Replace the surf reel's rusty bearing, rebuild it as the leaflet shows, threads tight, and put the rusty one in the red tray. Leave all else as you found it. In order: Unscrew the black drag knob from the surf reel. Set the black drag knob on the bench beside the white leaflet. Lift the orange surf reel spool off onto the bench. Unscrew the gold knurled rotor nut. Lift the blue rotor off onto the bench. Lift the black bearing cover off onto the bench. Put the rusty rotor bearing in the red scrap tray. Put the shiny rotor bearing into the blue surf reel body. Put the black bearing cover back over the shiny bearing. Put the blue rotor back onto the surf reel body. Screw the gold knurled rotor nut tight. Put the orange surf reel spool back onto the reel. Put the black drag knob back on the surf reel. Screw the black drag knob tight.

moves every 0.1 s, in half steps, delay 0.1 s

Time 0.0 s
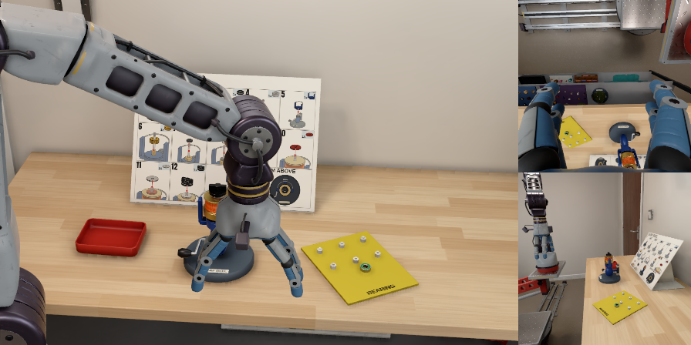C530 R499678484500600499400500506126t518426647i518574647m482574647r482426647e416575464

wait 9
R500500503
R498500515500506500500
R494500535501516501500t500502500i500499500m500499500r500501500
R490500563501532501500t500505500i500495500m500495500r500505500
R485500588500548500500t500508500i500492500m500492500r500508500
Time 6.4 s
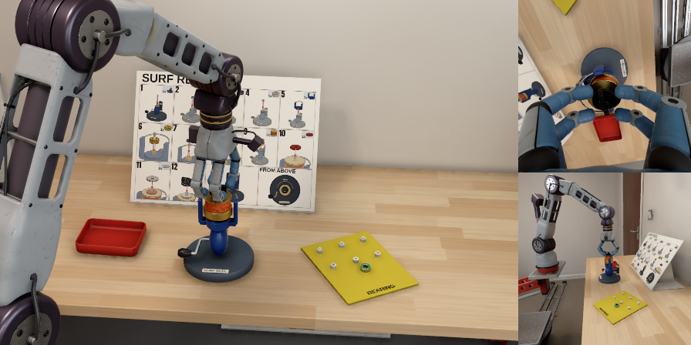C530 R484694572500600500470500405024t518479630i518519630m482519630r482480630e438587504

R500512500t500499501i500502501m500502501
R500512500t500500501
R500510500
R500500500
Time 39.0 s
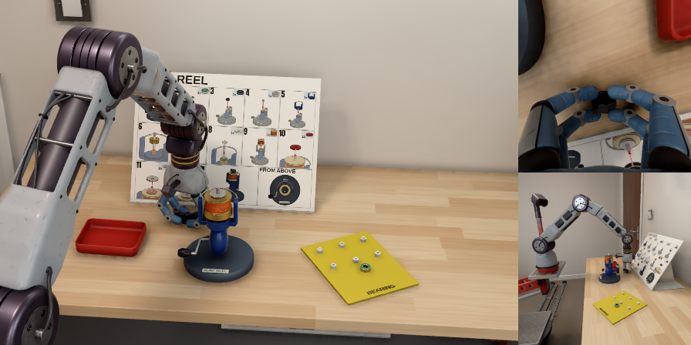C530 R466735610500600500407500537012t518485630i518512630m482512630r482487630e440614541

Rt500504497i500495497m500497499r500505497
Rt500501499i500498499m500499500r500502499
Rt500499500i500501500m500501500r500499500
hold
Rt500499500i500501500m500501500r500499500
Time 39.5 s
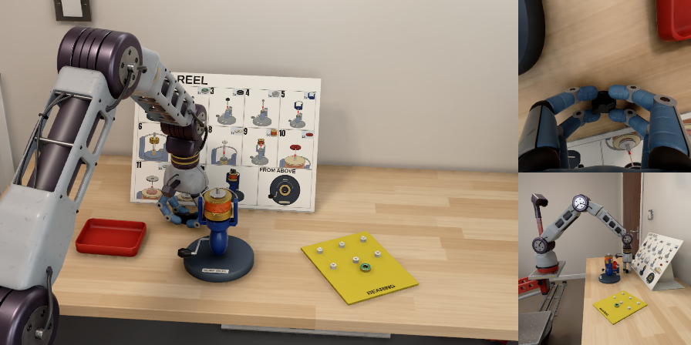C530 R465735610500600500407500537014t518484630i518513630m482513630r482485631e440614541

Rt500499500i500501500m500501500
Rt500496500i500503500m500503500r500497500
Rt500494501i500507500m500508500r500493500
Rt500496500i500508500r500493499
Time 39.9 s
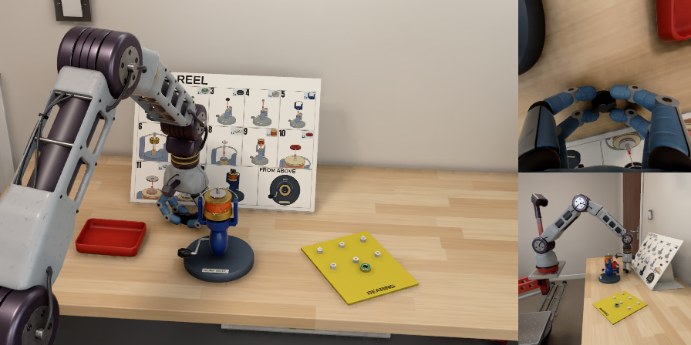C530 R465735610500600500407500537019t518481630i518516630m482515630r482483631e440614541

Rt500499500i500505500r500496499
Ri500501500r500499500
hold
hold
Rr500501500
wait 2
R500478500
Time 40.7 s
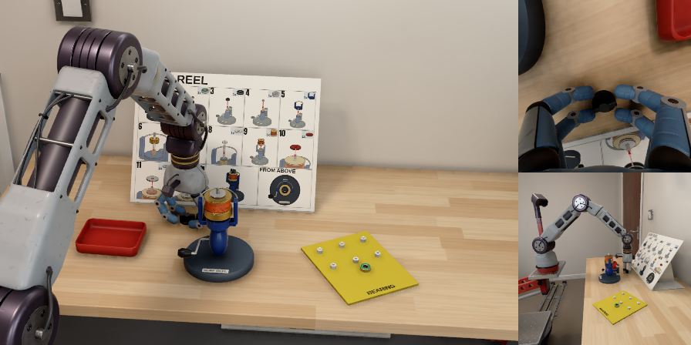C530 R465735610500600500407500537026t518479630i518521630m482521630r482479631e440614541

R500454500
R500424500500504500500
R501408499499512501500t500498500i500502500m500502500r500498500
R506396486499532501500t500494500i500506500m500505500r500494500
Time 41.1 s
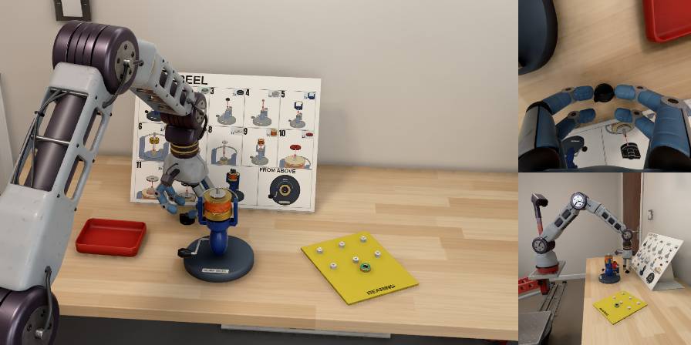C530 R466723610500600501408500539026t518479630i518521630m482521630r482479631e438608535

R516400472500554500500t500491501i500509500m500508500r500491500
R522404459500566500500t500492501i500508500m500508500r500492500
R525412450499570501500
R531424439499572501500
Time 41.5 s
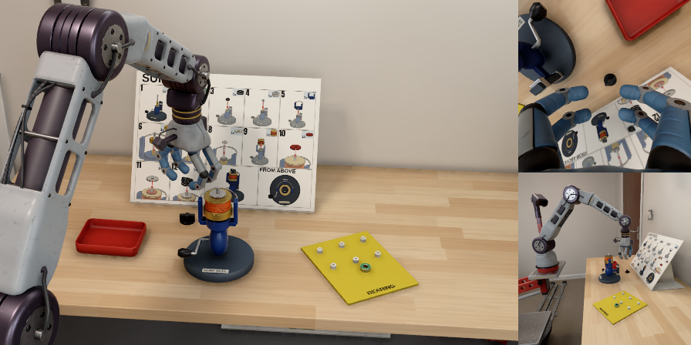C530 R469702603500600501431500572044t518470631i518529630m482529630r482471631e437597523

R538434428497570500500
R541450417497564500500t500500499
R544464415500554500500
R543480416500540500500
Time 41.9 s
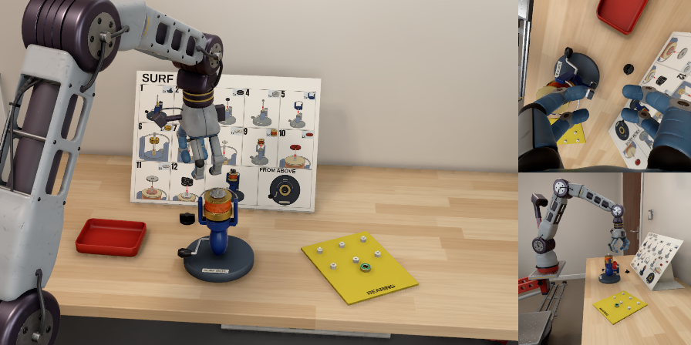C530 R477689587500600500473500596046t518469631i518531630m482531630r482469631e436589509

R538492426499530501500
R527502446497518500500
R517506468499510499500
R508504488
